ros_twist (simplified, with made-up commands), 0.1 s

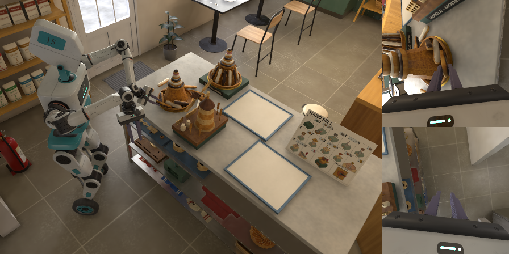R 504 -364 314, 13 -22 -97, -87 -50 0, 32. L 570 188 71, 61 34 -72, -39 -66 -64, 21. Base. Camera 729 -1347 1469, 4 68 -73, 100 0 5

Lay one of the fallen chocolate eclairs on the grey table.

right_twist: {linear: {x: 0.000, y: 0.000, z: 0.000}, angular: {x: 0.00, y: 0.00, z: 0.00}}
right_gripper: {position: 0.032}
left_twist: {linear: {x: -0.008, y: -0.010, z: 0.012}, angular: {x: 0.00, y: 0.00, z: 0.00}}
left_gripper: {position: 0.017}
cmd_vel: {linear: {x: 0.000, y: 0.000}, angular: {z: 0.00}}
